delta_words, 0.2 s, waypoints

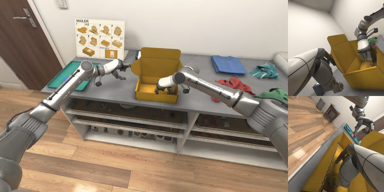R 115 573 574, 2 97 24, -99 -2 16, 30, tips 13 17 133, 16 78 135, 7 47 75, -11 44 66. L -94 469 645, 62 71 33, -63 70 -34, 41, tips 12 -11 134, 16 -90 135, 7 -47 80, -11 -44 71. Base. Head 9 46. Camera 591, 0 72 70, 100 0 0

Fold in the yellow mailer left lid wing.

R down 17 tipnear 1 tipleft 1 open 3t500500501i500507501m500500502r500500501 L right 25 near 17 tipnear 1 ccw 4 tipleft 2 open 1t500501500i501500500m500500499r500500500 B500500500
